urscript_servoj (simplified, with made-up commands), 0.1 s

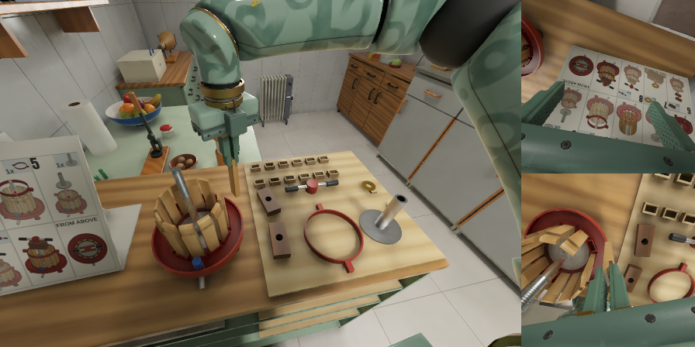R joints 130 16 -108 90 -90 98 16, 489 -46 1067, 0 2 -100, 36 -93 -2, 6. L joints 153 76 -109 121 158 -131 94, 382 356 1142, 17 0 -99, 0 100 0, 110. Torso joints 278. Base. Head -16 43. Camera 170 -22 1318, 70 -20 -69, -27 -96 0
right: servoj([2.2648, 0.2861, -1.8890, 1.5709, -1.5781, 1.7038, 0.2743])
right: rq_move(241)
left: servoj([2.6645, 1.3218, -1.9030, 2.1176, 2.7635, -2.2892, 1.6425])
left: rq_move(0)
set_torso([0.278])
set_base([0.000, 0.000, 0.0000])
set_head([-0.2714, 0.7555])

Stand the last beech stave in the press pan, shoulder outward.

right: servoj([2.2332, 0.2182, -1.8610, 1.5630, -1.5744, 1.6760, 0.2743])
right: rq_move(255)
left: servoj([2.6640, 1.3211, -1.9026, 2.1172, 2.7628, -2.2877, 1.6418])
set_base([0.000, 0.000, 0.0002])
